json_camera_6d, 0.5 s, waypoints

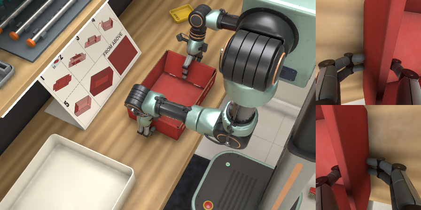R 133 -144 1519, -8 73 68, 51 -56 65, 44, tips 0 -58 145, 12 4 139, -12 4 138. L -17 70 1388, 17 38 91, 49 -83 26, 37, tips 0 40 145, 12 -14 132, -12 -14 133. Base. Camera 1202, -5 -56 -82
{"right": {"position": [0.133, -0.144, 1.519], "rotation": [-0.858, -0.398, 0.325, 0.508, -0.560, 0.655], "gripper": 0.044, "thumb": [0.000, -0.058, 0.145], "index": [0.012, 0.004, 0.139], "middle": [-0.012, 0.004, 0.138]}, "left": {"position": [-0.017, 0.070, 1.388], "rotation": [-0.852, -0.402, 0.334, 0.493, -0.831, 0.257], "gripper": 0.037, "thumb": [0.000, 0.040, 0.145], "index": [0.012, -0.014, 0.132], "middle": [-0.012, -0.014, 0.133]}, "base": [0.000, 0.000, 0.000]}

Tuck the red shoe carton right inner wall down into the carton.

{"right": {"position": [0.130, -0.139, 1.517], "rotation": [-0.857, -0.399, 0.326, 0.508, -0.553, 0.661], "gripper": 0.029, "thumb": [0.000, -0.056, 0.145], "index": [0.012, -0.008, 0.132], "middle": [-0.012, -0.008, 0.132]}, "left": {"position": [-0.014, 0.066, 1.391], "rotation": [-0.853, -0.403, 0.333, 0.491, -0.835, 0.249], "gripper": 0.009, "thumb": [0.000, 0.025, 0.143], "index": [0.012, 0.003, 0.120], "middle": [-0.012, -0.002, 0.127]}, "base": [0.000, 0.000, 0.000]}
